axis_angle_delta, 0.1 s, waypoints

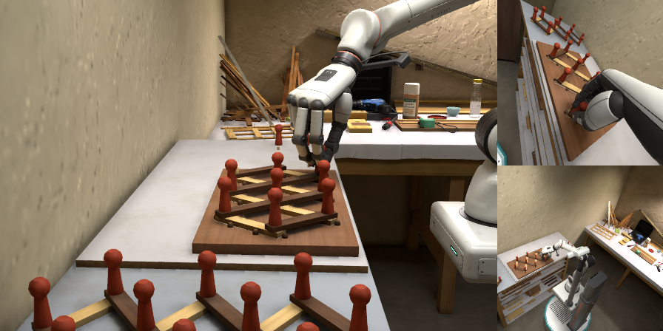R 461 89 80, 6 5 -100, 71 70 8, 4, tips 21 53 175, 33 79 177, 8 79 177, -14 61 79, -31 60 72. Base. Camera 543 1243 363, 5 -97 -25, -100 -6 -1

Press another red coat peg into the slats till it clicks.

position: -0.2 0.0 -1.5; rotation: -0.44 0.85 0.29 0.2; gripper: 0.0; thumb: 0.1 2.1 -0.8; index: -0.2 -1.1 -0.4; middle: 0.0 -1.1 -0.6; ring: -0.1 0.0 0.0; little: 0.1 0.0 0.0
base: 0.0 0.0 0.0
